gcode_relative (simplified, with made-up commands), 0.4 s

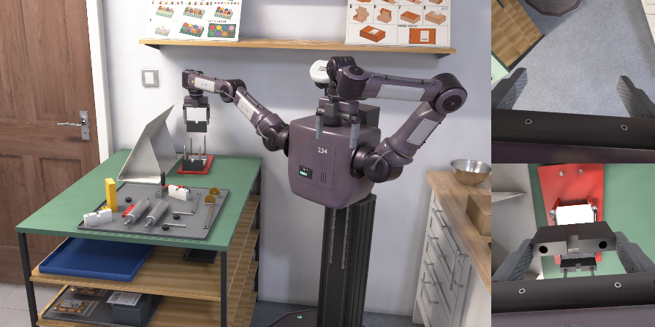R -2 -816 208, 0 0 -100, -68 74 0, 96. L 259 164 384, 0 0 -100, 0 100 0, 110. Base. Camera 1413 961 779, -66 -67 -33, -72 70 2

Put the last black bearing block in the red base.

T1 G91 G1 X-14.4 Y-10.4 Z-21.0 A-0.3 B-0.2 C-0.5 S85.8
T2 G91 G1 X-0.4 Y-0.4 Z0.1
